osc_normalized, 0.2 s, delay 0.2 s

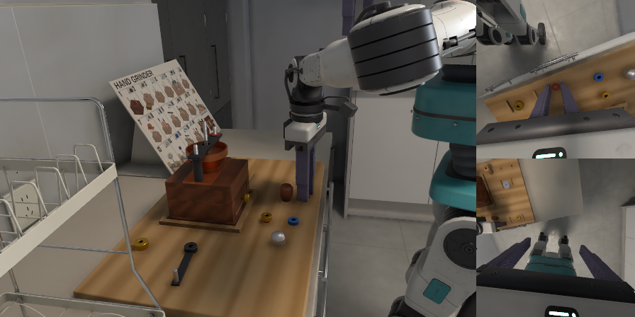R 305 7 347, 0 0 -100, 0 -100 0, 128. L 281 341 33, 0 0 -100, -14 99 0, 26. Base. Camera -36 998 415, 56 -74 -38, -81 -58 -5

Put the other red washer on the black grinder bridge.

[0.000, 0.000, 0.000, 0.000, 0.000, 0.000, -1.00, -0.001, -0.001, 0.037, 0.000, 0.000, 0.000, 1.00, 0.000, 0.000, 0.000]
